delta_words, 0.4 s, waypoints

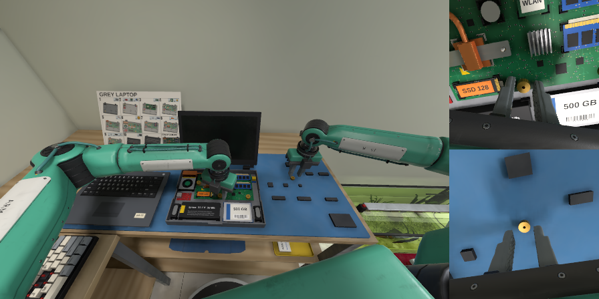R 296 494 407, 0 100 0, 100 0 -3, 27. L -18 508 315, 1 100 0, 92 -1 -38, 25. Base. Camera 1340, 0 66 75, 100 0 0

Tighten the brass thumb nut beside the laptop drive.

R right 0 tipaway 0 L right 0 tipnear 1 ccw 51 close 25 B500500500
